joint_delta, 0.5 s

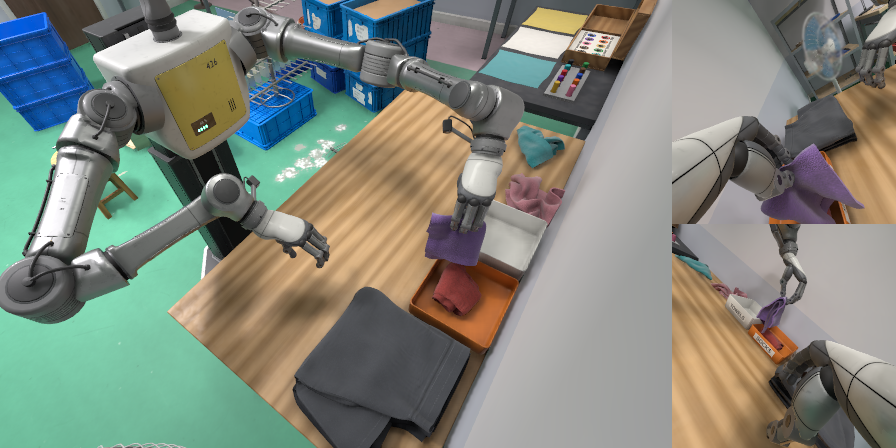R joints 50 65 -66 139 22 -68 74, 561 -154 943, 20 7 -98, 92 33 21, 61, tips 12 12 134, 25 89 135, 7 89 135, -11 90 131. L joints 79 30 -48 52 101 -67 -42, 824 58 1016, 5 -16 -99, -30 94 -17, 2, tips 18 -45 133, 25 -63 135, 6 -62 135, -11 -58 131. Torso joints 693. Base. Camera 917 -448 1601, -41 47 -78, 80 59 -7

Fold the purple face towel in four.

R505493498497502495499501t500500500m500500500r500500500 L501497505486505495486498t501488495i499510497m500503498r500500500 B513533473
